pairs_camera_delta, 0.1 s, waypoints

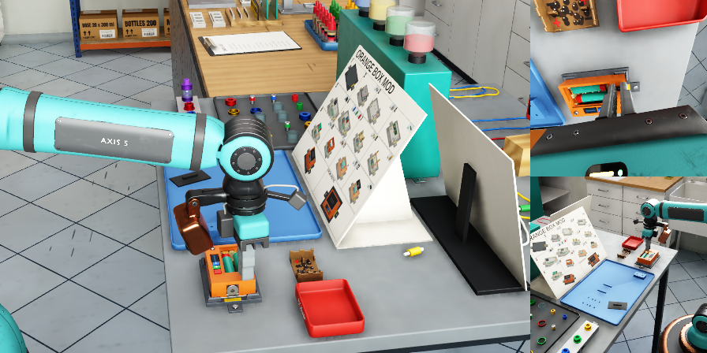R -32 156 1248, -1 89 45, 28 43 -86, 8. Camera 756, 1 -89 -45

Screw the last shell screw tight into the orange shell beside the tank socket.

position x=+0 y=+0 z=+0 rotation rx=+0.0 ry=+0.4 rz=+0.2 grip=-8
